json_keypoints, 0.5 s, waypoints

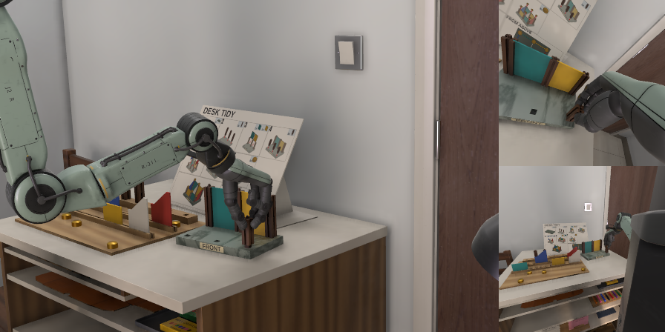R 540 234 83, 3 7 -100, 86 51 6, 8, tips 19 44 148, 31 75 150, 8 67 149, -14 52 67. Base. Camera 451 -1491 581, 6 98 -21, 100 -6 -4
{"arm": {"points": [536.9, 226.1, 202.5, 528.1, 226.8, 82.0, 551.9, 241.1, 83.6], "thumb": [19.4, 43.8, 147.6], "index": [31.1, 74.8, 149.7], "middle": [7.9, 66.6, 148.6], "ring": [-14.3, 51.6, 67.0]}, "base": [0.0, 0.0, 0.000]}

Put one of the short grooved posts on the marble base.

{"arm": {"points": [536.4, 225.7, 193.7, 531.0, 228.4, 73.4, 548.1, 238.7, 74.5], "thumb": [21.7, 47.4, 146.9], "index": [30.4, 69.4, 149.0], "middle": [7.9, 63.4, 146.6]}, "base": [-0.2, 0.0, 0.000]}
